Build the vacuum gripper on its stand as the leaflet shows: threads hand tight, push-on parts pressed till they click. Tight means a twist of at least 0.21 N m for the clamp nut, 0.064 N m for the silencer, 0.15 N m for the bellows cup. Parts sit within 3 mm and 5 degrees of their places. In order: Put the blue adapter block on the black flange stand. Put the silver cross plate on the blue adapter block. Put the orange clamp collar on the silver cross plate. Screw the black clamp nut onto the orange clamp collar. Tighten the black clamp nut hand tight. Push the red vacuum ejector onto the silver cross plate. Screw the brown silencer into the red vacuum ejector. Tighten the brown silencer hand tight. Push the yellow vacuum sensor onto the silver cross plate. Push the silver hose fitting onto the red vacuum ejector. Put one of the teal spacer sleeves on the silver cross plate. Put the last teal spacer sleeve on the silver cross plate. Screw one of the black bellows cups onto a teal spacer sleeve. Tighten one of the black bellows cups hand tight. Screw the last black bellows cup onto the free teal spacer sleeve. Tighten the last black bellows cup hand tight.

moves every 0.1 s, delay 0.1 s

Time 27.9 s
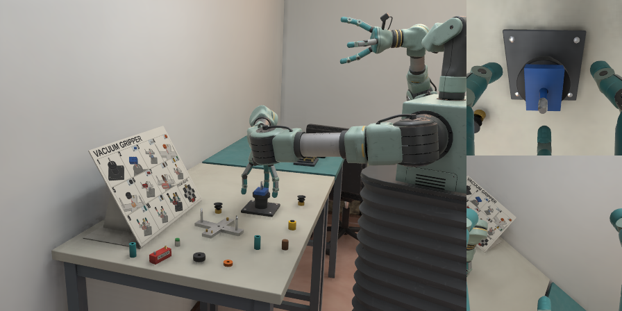C513 R595489641400507506505488599142t500418647i571541647m429541647e679540672 L524611610500600498402500481117t500569650i556468651m443467651e523558540

hold
Lt500503498
Lt500502499i501499499
L501497499t500495499i497501499m503502499
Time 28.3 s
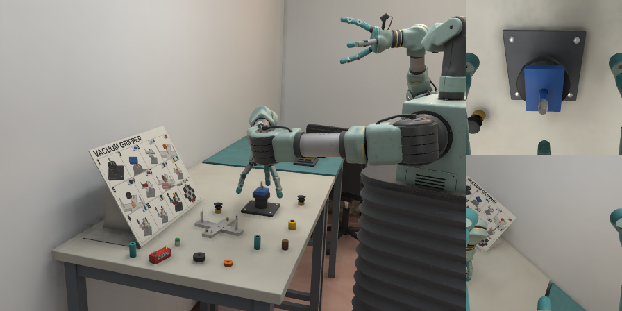C513 R596489641400507506505488599142t500418647i571541647m429541647e679540672 L524611610500600498402500481142t500582647i571460647m429459647e523558540

L501493499500502500500t500493500i496502499m504502499
L500487498500504500500t500495500i496502500
L499481493500508500500t500496500i496502500m504502500
L498478485500514500500i496502500m504502500
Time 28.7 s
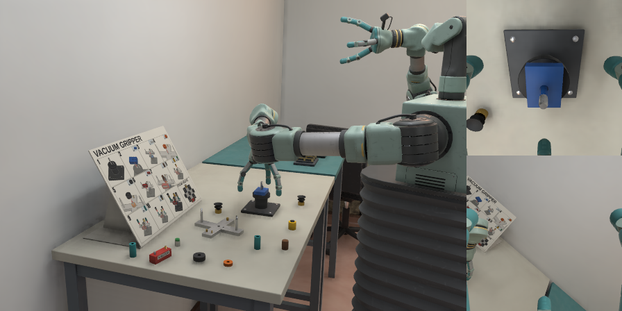C513 R595489641400507506505488599142t500418647i571541647m429541647e679540672 L524609610500600498401500484136t500575647i566462647m434462646e523557540

L495481470501522500500
L492487455501529500500t500500501i497502501m503502501
L488493442501535499500t500495501i493505502m508505502
L486496436500539499500t500501500i499501500m502501500
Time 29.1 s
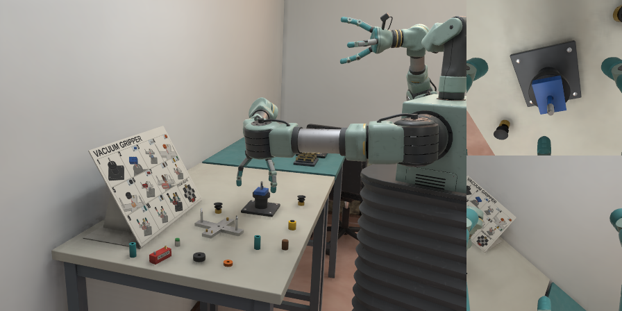C513 R596489641400507506505488599142t500418647i571541647m429541647e679540672 L522604598499600499401499514126t500572647i561465648m439465647e517552528

L481497435500540499500t500497501i495503501m505503501
L475497437500541499500t500501499i504498499m496498499
L467497441500541499500m496498499
L460498445500542499500
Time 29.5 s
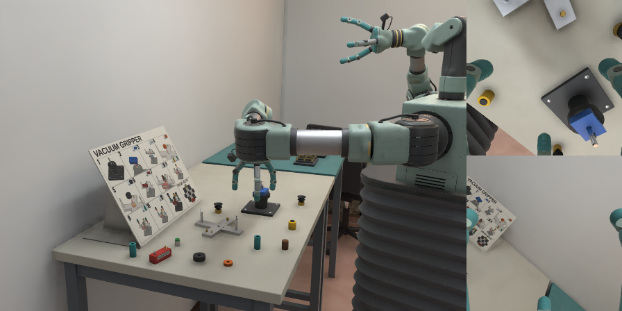C513 R596489641400507506505488599142t500418647i571541647m429541647e679540672 L514603577500600500418500557125t500571647i561465648m440465647e512548507

L453498450500542500500
L450499455500541500500
L453501461500537500500
L459506467500532500500
